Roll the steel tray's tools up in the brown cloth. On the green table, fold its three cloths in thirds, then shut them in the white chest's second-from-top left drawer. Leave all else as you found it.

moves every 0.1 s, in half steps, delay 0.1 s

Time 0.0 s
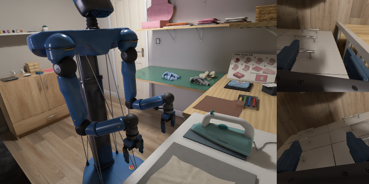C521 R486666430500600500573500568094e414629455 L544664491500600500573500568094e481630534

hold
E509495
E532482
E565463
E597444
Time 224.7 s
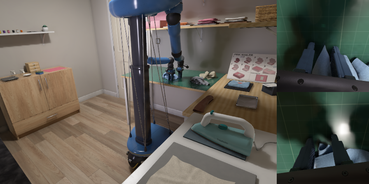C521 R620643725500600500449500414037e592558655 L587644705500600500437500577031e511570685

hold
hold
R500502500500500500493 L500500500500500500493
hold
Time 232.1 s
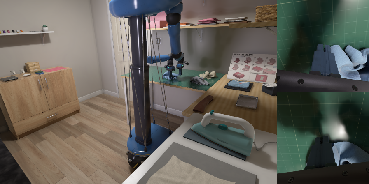C521 R620632725500600500449500414003e590560652 L586632707500600500448500585002e509571685

R503456497506504498500 L490456522507520502500
R505456496510506494500 L489456530513526502500
R505456493512506492500 L488456535514530504500
R503456492511508491500 L488454535515530502500
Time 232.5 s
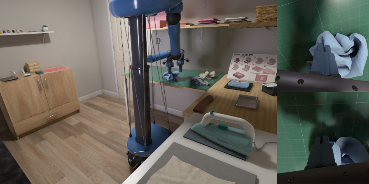C521 R620623724504600505447506416003e589562648 L584623712499600506462494592002e508571685

R505456493512508489500 L488454537515530502500
R503456492513506491500 L486456539515530502500
R503456492512508492500 L489456539515530502500
R505454493512508492500 L488456537517530504500
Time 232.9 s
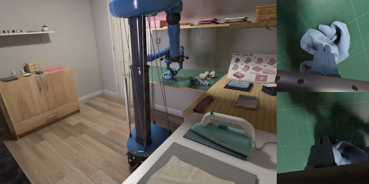C521 R621613722511598514443518420003e586566641 L581613720501598518484483597002e507571685

R505454493512508492500 L488456537517530504500
R505456493511508491500 L489454536515530502500
R505454493512508489500 L490452538515528502500
R503452495513506491500 L492452536517528501500
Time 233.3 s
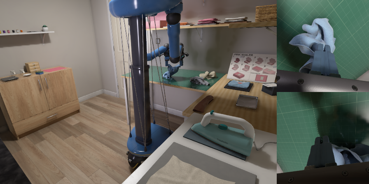C521 R623602721520595523439531427003e583568635 L579602730504595530510470595002e505571685

R503450497516504488500 L499450535521526497500
R506444500518502484500 L507446536525524492500
R504442502520500483500 L512442535525522489500
R503442503520500483500 L513440534524522487500
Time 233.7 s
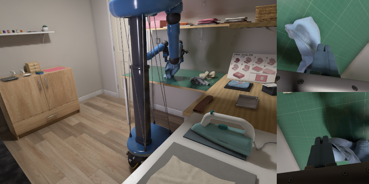C521 R623590720530588536442547433003e581570631 L580590738516588544525453585002e503572685

R503442503520500483500 L513440534525522489500
R503440503520500483500 L513440534525522489500
R503440503520500483500 L513440534524522487500
R501440504521500482500 L512440532524522487500
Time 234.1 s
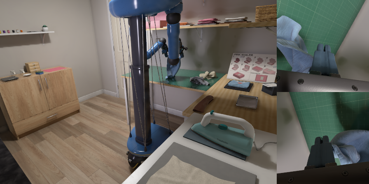C521 R624577721541577548449563441003e579571627 L583577745532577555533437570002e501572684

R503440503521500482500 L513440531525522489500
R503440503520500483500 L513438531526520488500
R503438503520500483500 L513438531525520486500
R501444502518500484500 L512442529522520489500
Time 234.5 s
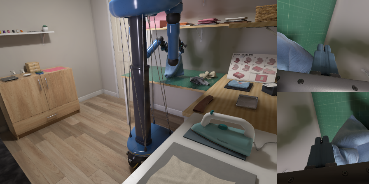C521 R624565722549565558458576451003e577571624 L585565751546565561537424553002e500572684

R500466500512500489500 L507466518513512494500
L502488506506504498500
hold
hold
